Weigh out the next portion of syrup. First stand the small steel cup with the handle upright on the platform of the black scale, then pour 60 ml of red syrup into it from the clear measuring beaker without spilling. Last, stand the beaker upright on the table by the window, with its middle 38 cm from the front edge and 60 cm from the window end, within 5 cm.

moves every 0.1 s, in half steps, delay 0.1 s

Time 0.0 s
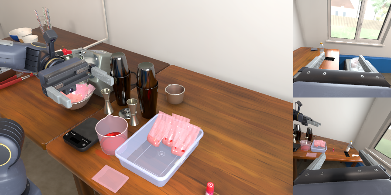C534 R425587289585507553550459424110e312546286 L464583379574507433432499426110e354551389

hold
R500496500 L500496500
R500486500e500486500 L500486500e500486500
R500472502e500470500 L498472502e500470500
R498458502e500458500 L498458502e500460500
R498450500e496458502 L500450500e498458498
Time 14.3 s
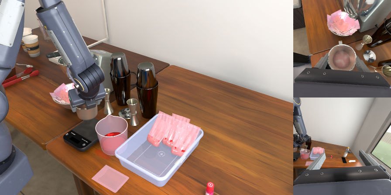C534 R425552289585507553550459424110e312511286 L437641449473580554589500546078e429520417

L498506500
L498514500e510512515
L500528500
L500538500
L500546500
L498546500
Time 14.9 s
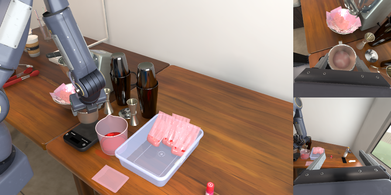C534 R425552289585507553550459424110e312511286 L437647450473580554589500546078e434524421

L498538498
L498526498
L498514500
L498508500500498500516
hold
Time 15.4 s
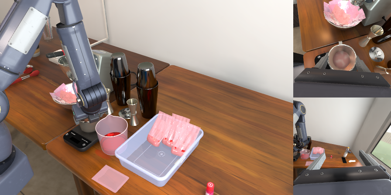C534 R425552289585507553550459424110e312511286 L437656450473580554589500545078e441532424

hold
hold
hold
R498498500
hold
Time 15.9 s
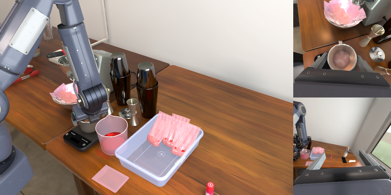C534 R425553289585507553550459424110e312511285 L437656450472580553589500546094e442533425

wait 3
L498496498
L500492496500496500503
L505486491502492502500
L511480489504488503507
L520474481506486503500
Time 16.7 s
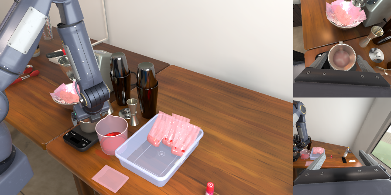C534 R425552289585507553550459424110e312511286 L438654448469579553587500550101e441532424

L533466474509482505509
L546464464509478507500
L555466457509478507500
L562472448509480507500
L569478441509480509500
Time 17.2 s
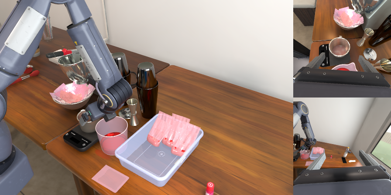C534 R425552289585507553550459424110e312511286 L449646440456573552577500564110e444531420

L567488439509480509500e552544484
L565496442509482509500e554550483
L558506447509484507500e552552482
L547510458507486507500
L531512472505490505500
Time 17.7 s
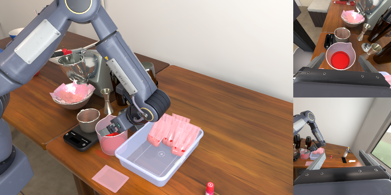C534 R425552289585507553550459424110e312511286 L467645425442565550565500576110e457542415

L518510484502494502500
L507506493
hold
L498498500500500500500
L498498500
L498500500
L494504503
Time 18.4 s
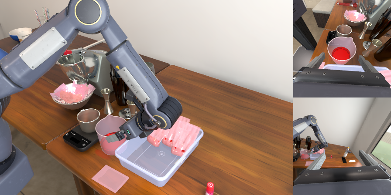C534 R425552289585507553550459424110e312511286 L471647422439563548562500578110e462548412

L491512505
L487522508
L483530510
L478536515500498500500
L476538515
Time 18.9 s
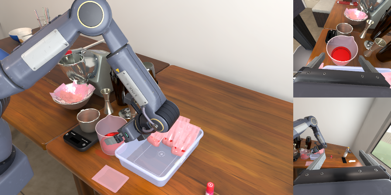C534 R425552289585507553550459424110e312511286 L468651423439563548562500578110e463550413

L478534515e509514495
L479530513e509510489
L483520510e507506491
L485516510e505506495
L489510507
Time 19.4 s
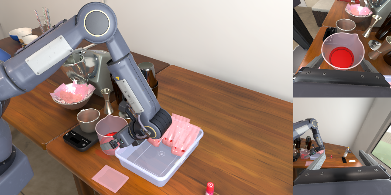C534 R425552289585507553550459424110e312511286 L463660427438563548561500579110e465554413

L492508503
hold
hold
L498498500500500500470
hold
hold
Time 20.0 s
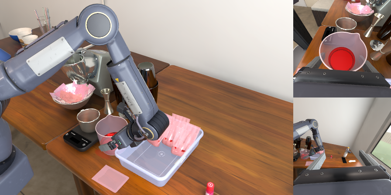C534 R425552289585507553550459424110e312511286 L462662428438563548561500579110e466555412

hold
hold
hold
hold
hold
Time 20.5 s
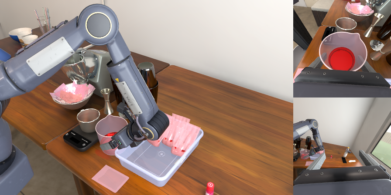C534 R425552289585507553550459424110e312511286 L462662428438563548561500579100e466555412

hold
hold
L496498500
hold
hold
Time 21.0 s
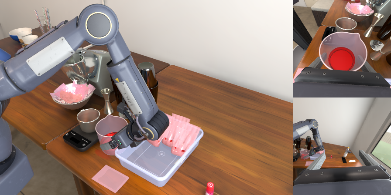C534 R425552289585507553550459424110e312511286 L462662428438563548561500579100e466555412

hold
L496492498498500498500
L490482497496502498500
L481466494492504497500
L473452491486504498500
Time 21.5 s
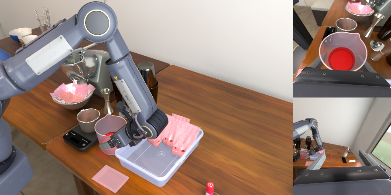C534 R425552289585507553550459424110e312511286 L461661428439564547562501579100e464553413

L462442488477506497500
L452440486471508495500
L443446483469508494500
L443456483467506494500
L450466484469506496500
